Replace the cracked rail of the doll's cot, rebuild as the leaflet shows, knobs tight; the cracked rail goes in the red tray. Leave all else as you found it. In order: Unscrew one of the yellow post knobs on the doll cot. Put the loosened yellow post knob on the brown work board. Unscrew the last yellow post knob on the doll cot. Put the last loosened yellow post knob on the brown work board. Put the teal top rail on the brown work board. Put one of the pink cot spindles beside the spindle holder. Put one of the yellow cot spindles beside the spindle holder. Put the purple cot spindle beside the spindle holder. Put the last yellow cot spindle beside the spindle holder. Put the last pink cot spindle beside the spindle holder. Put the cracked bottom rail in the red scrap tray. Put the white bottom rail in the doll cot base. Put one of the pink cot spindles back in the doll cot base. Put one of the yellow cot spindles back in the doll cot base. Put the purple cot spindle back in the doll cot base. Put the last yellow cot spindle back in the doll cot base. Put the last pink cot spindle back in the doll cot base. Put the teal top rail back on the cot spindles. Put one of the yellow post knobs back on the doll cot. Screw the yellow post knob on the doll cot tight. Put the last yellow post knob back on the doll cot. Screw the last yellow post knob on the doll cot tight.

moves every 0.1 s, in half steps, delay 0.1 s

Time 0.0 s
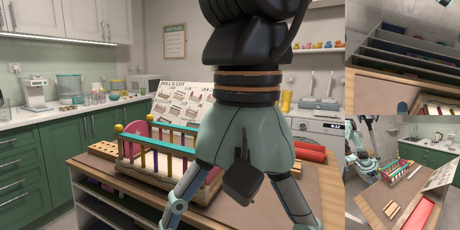C514 R512545299499600500434500575142t500418647i571541647m429541647e434462269

hold
R500496500
R500484500e500486500
R500468500e500470498
R502456502e500460498
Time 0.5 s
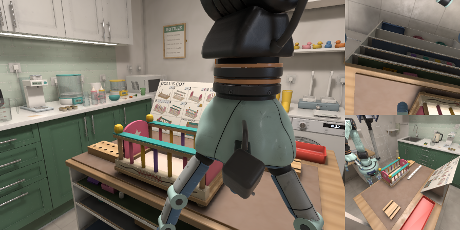C514 R512543299499600500434500575142t500418647i571541647m429541647e434461269

R502448502e498460498
R500450500e498460498
R500458500e500460498
R500460500e500458500
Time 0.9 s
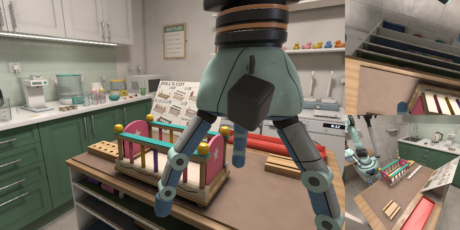C514 R512532299499600500434500575142t500418647i571541647m429541647e434453268

R500460500500500500500e500456500
R502458500e500454500
R502458502e500454500
R500458502e500454498
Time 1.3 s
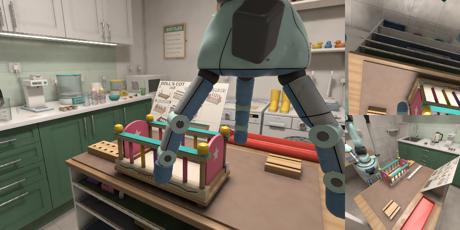C514 R512523299500600500434500575142t500418647i571541647m429541647e434444268

R500462500500500500500e500454498
R500468498e502452500
R500482498e506458501
Re504476500
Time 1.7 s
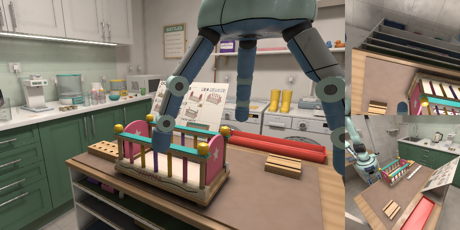C514 R512515299500600500434500575142t500418647i571541647m429541647e435434268

R498502500
hold
R494496497500500500500
R500498500
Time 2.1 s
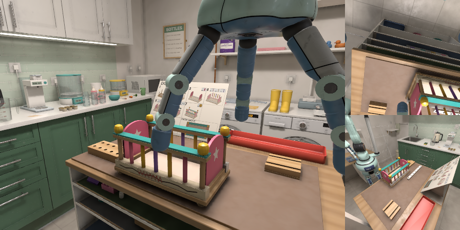C514 R512515299499600500434500575142t500418647i571541647m429541647e435431268

R499500508500506500500t500507500i494497500m506497500
R479506526500530500500t500512500i490494500m510494500
R455514547500558500500t500511500i490494500m510494500
R436518565502582500500t500509499i491495499m509495499
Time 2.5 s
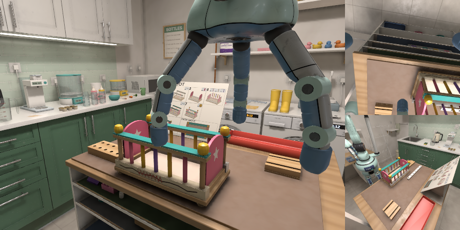C514 R509517303499600499446500584129t500428647i563536647m437536647e434431268

R427522576502596500500t500506500i491495500m509495500
R420524584502602500500t500505500i490495500m510495500
R420524584502602500500t500505500i490494500m510494500
R420524584504604502500t500507500i490494500m510494500
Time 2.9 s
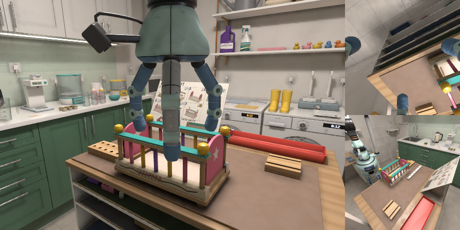C514 R493521319500600499514501599106t500436647i551530647m449530647e433431265

R420526584504604502500t500508500i490494500m510494500
R423526582504600502500t500508500i490494500m510494500
R425524578504596502500t500508500i490494500m510494500
R436520565502582502500t500509500i490494500m510494500
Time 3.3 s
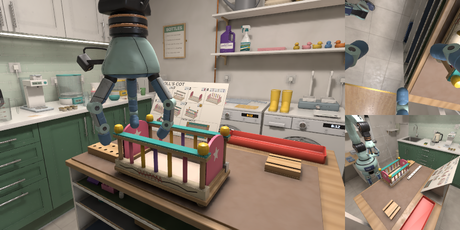C514 R477527336501600500579500562081t500446647i539523647m461523647e436431267

R455514547502558502500t500509500i489494500m511494500
R477506526504532502500t500511500i494497500m506497500
Rt500512500i495497500m505497500
Rt500512500i497498500m503498500
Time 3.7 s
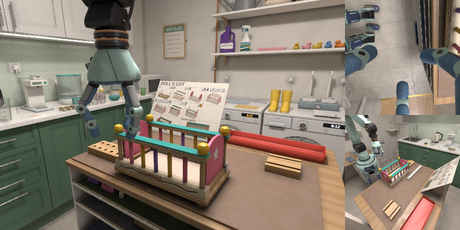C514 R469529345500600500596500529057t500458647i529517647m471517647e439431272

Rt500504499i493496498m507496498
Rt500501500i498499500m502499500
Rt500508498i492495497m508495497 B501501501
Rt500521493i478487489m522487489 B507505506
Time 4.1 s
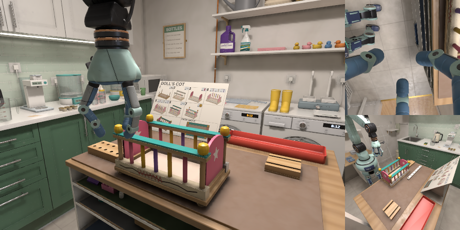C514 R469529345500600501595500530045t500465646i524514646m476514646e439431272

Rt500504499i496498499m504498499 B517511515
Rt500495503i509506504m491506504 B528519525
R501504508498500500500t500491504 B537526533
R499502506i509505503 B543532540
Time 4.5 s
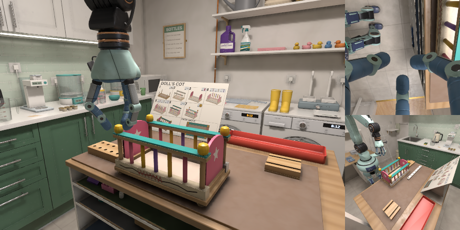C514 R467529356500600501594500535034t500472646i520512645m480512645e440431279

B547535544
B547535544
Rm499500500 B545533542
B540529537
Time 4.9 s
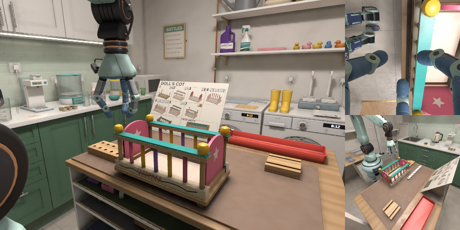C514 R459529385500600500588500547043t500470647i525515647m475515647e443431304

B532523530
B522516520
B511508511
hold
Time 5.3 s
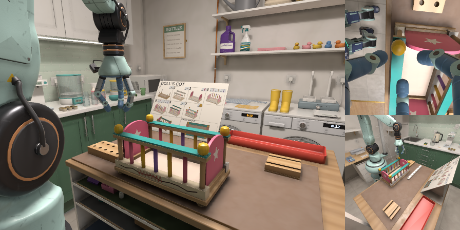C514 R452530402500600500584500554043t500470647i526515647m474515647e443431323

hold
hold
hold
hold
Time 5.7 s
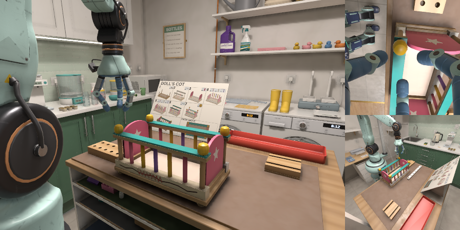C514 R452529401500600500584500554043t500470647i526515647m474515647e443431323

hold
hold
R500526496
R499552492t500505500i495497500m505497500
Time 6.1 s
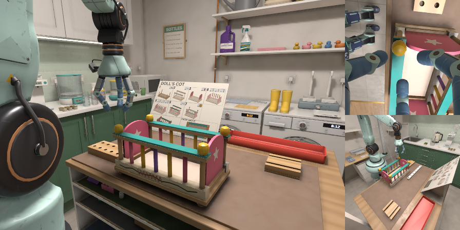C514 R452530401500600500584500554043t500470647i526515647m474515647e443431323

R499560492
R501552492t500505500i495497500m505497500
R500544496t500505500i495497500m505497500
R500532498t500505500i495497500m505497500
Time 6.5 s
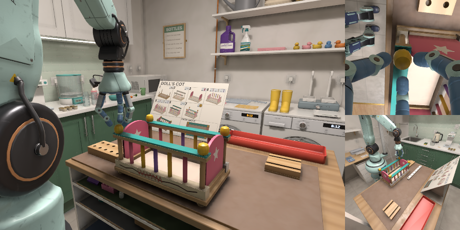C514 R452542399500600500584500554032t500476646i521512647m479512647e444432327

R500518500t500505500i495497500m505497500
Rt500505500i499499499m505497499
Rt500502499i496498498m504498498
Rt500506497i490494495m509495495
R500500500500492500500t500509495i486492493m512492493
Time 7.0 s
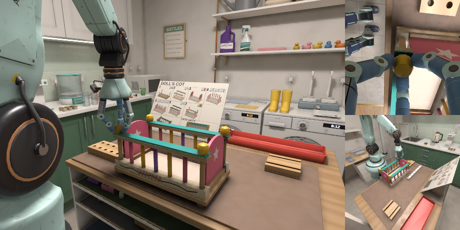C514 R452545399500600500584500554024t500480647i518511647m483510647e444432330

R500500500500454500500
R500498500500412500500
R500498498500392498500i488491494m513494494
R500498498500390498500t500510496i486490493m515493493
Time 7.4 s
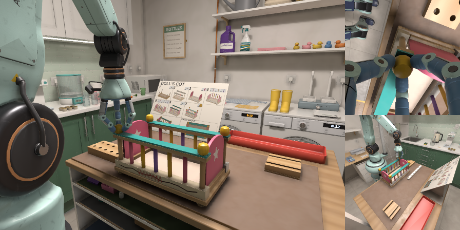C514 R452545400500600500561500579022t500481646i516511646m483509646e444432330

R500498500500388498500t500511495i485489492m516492492
R500498500500388500500i484489491m517491491
R500498498500388500500t500512495i484489491
R500498498500386498500m517492491
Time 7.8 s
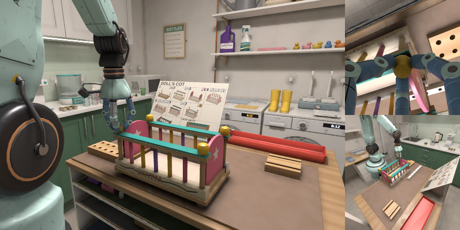C514 R452545400500600501484499599022t500481646i516510646m484509646e444432330

R500498498500388498500
R500498498498390498500
R500500500498388498500
R500500500500388498500
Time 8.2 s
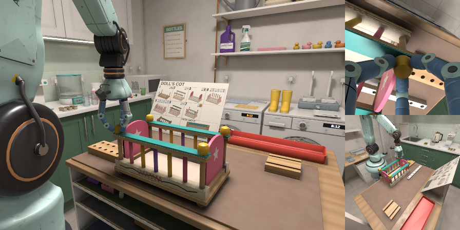C514 R452545400500600500416500554022t500481646i516511646m484509646e444432330

R500498498500388498500
R500498498500388498500i485488491
R500500498500388500500
R500500498500388500500t500509496i489491494m513494494
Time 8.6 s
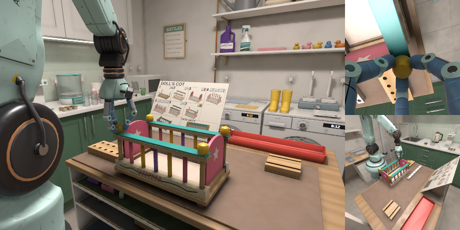C514 R452545400500600500404500473022t500481646i516510646m484509646e444432330

R500500498500388498500t500503498i496497498m505498498
R500500500500404498500t500499500i501501500m499501500
R500500500500478500500t500497500i503502500m497502500
R500500500500562500500t500496500i504503500m496503500
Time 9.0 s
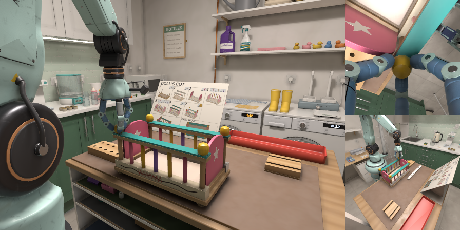C514 R452545399500600500452500413024t500479646i516511646m482509647e444432330

R500500500500604500500t500495500i506503500m495504500
R500500500500610502500i504501500m497503500
R500500500500612502500
R500500500500612500500
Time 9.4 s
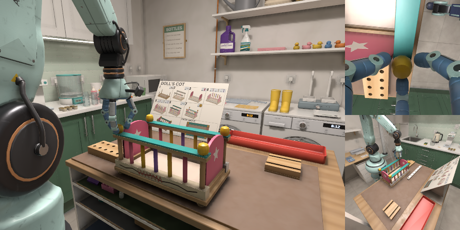C514 R452545399500600500410500456035t500474646i522513646m478513647e444432330

R500500500500610500500
R500500500500612502500
R500500500500612502500
R500500500500612500500
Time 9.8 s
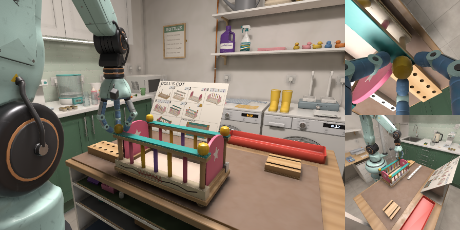C514 R452545399500600500407500537036t500474646i522513646m478513647e444432330

R500500500500612500500
R500500500500612502500
R500500500500612502500
R500500500500610500500
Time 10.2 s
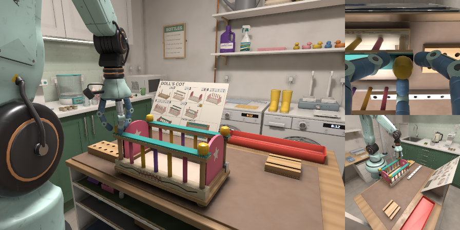C514 R452545399500600500466500594036t500474646i522513646m478513647e444432330

R500500500500608500500
R500500500502610502500
R500500500502610502500
R500500500500612500500
